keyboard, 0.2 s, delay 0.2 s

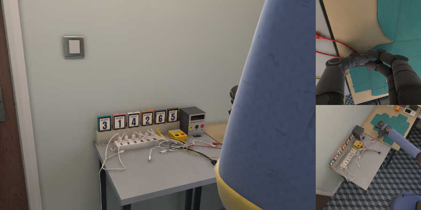R 439 581 1208, 20 98 4, 93 -21 30, 0, tips 0 -9 160, 15 4 161, -15 0 159. Base. Camera 602, 1 31 95, 100 -4 0

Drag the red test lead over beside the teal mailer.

> a1 f1 w2 l1 thumb 0 -17 5 index 0 18 5 middle 0 15 5
